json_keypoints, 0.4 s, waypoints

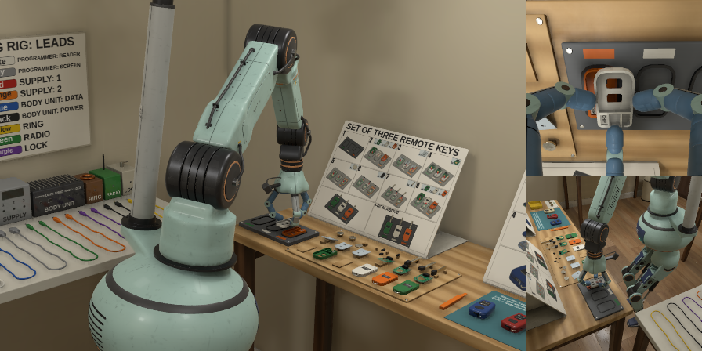R 370 396 36, 0 -1 -100, 21 98 -1, 39, tips 0 -28 133, 24 14 133, -23 14 132. Base. Camera -509 -1327 770, 40 87 -30, 91 -41 2
{"arm": {"points": [369.4, 396.6, 155.7, 363.3, 366.8, 35.9, 375.8, 424.4, 35.4], "thumb": [0.0, -28.2, 133.0], "index": [23.8, 14.4, 132.8], "middle": [-22.5, 13.8, 132.3]}, "base": [0.0, 0.0, 0.000]}

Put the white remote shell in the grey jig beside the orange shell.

{"arm": {"points": [362.2, 442.9, 139.7, 357.5, 421.4, 19.7, 367.4, 464.3, 19.7], "thumb": [0.0, -25.6, 131.7], "index": [19.9, 11.0, 130.8], "middle": [-21.5, 12.8, 131.3]}, "base": [-0.7, -1.1, 0.000]}
